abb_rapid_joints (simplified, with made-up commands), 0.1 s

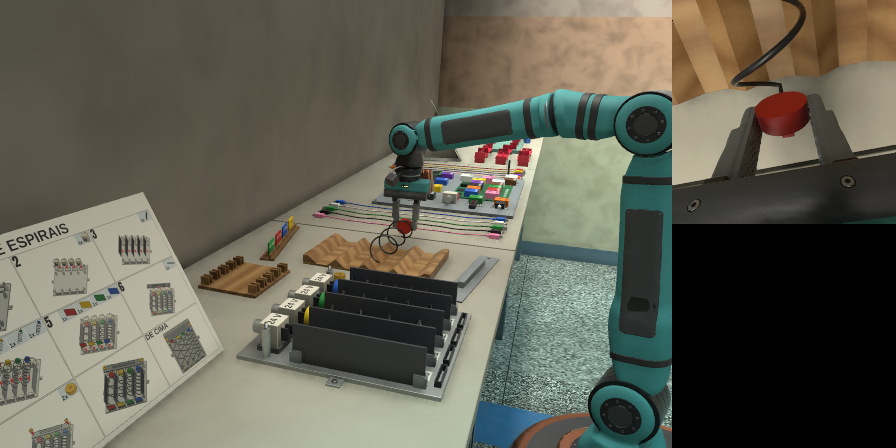R joints 31 0 104 0 76 72, 566 -299 921, 0 0 -100, 97 -22 0, 38. Base. Camera 543 1214 1348, 13 -95 -27, -99 -14 2
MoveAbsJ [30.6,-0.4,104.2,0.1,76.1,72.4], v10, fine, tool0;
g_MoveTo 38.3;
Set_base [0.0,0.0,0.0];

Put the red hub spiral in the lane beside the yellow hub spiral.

MoveAbsJ [25.6,-1.9,102.2,0.1,79.8,70.4], v300, fine, tool0;
g_MoveTo 28.4;
